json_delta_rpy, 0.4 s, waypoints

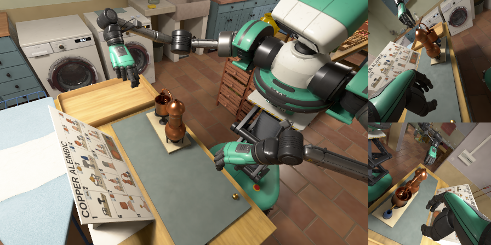R 540 -413 251, -1 2 -100, 17 99 2, 40, tips 15 20 124, 24 74 126, 7 74 125, -10 40 66, -22 39 60. L 471 59 157, -1 -1 -100, -31 95 0, 28, tips 15 -26 124, 21 -69 125, 4 -69 125, -13 -69 122, -27 -71 109. Camera 818 180 694, -48 -49 -73, -75 66 5

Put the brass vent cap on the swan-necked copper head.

{"right": {"position": {"x": 0.2, "y": -0.1, "z": 0.2}, "grip": 0.42, "thumb": {"thumb_x": 0.1, "thumb_y": 0.1, "thumb_z": 0.0}, "index": {"index_x": -0.1, "index_y": -0.4, "index_z": 0.0}, "middle": {"middle_x": 0.0, "middle_y": -0.4, "middle_z": -0.1}, "ring": {"ring_x": 0.0, "ring_y": 0.0, "ring_z": 0.2}, "little": {"little_x": 0.2, "little_y": 0.0, "little_z": 0.0}}, "left": {"position": {"x": -0.7, "y": 64.8, "z": -99.4}, "rotation": {"roll": 0.3, "pitch": -0.2, "yaw": -8.1}, "grip": 0.30, "thumb": {"thumb_x": 0.1, "thumb_y": 0.3, "thumb_z": 0.0}, "index": {"index_x": 0.0, "index_y": -0.3, "index_z": 0.0}, "middle": {"middle_x": 0.0, "middle_y": -0.3, "middle_z": 0.0}, "ring": {"ring_x": 0.0, "ring_y": 0.1, "ring_z": 0.0}, "little": {"little_x": 0.1, "little_y": 0.2, "little_z": 0.0}}}
